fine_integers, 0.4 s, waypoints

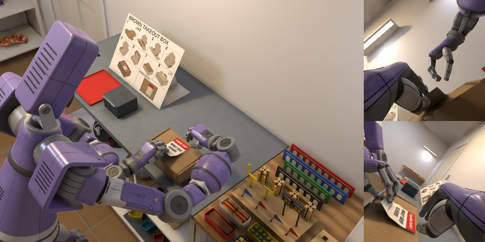R 548 -131 121, 3 50 -87, 5 87 50, 12, tips 15 33 124, 21 60 125, 4 60 125, -13 61 122. L 455 -82 92, 87 4 -50, -50 -2 -87, 0, tips 16 -42 123, 21 -53 124, 5 -52 125, -13 -47 121. Base. Camera -172 -927 1272, 46 55 -69, 77 -63 1
54802,-13128,12143,828,30191,8080,1208,1527,3310,12433,2075,6011,12533,399,6026,12518,-1273,6083,12156,45498,-8244,9154,-16111,15418,-8873,0,1561,-4217,12336,2143,-5283,12439,461,-5200,12487,-1264,-4680,12086,0,0,0

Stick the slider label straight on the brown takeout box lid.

55052,-8043,10297,832,30195,8083,1228,1482,3316,12506,2073,6083,12589,377,6017,12547,-1274,6076,12158,45528,-8229,9121,-16122,15421,-8873,0,1646,-5744,11721,2029,-4240,11969,438,-4566,12154,-1164,-4479,11986,0,-18,0
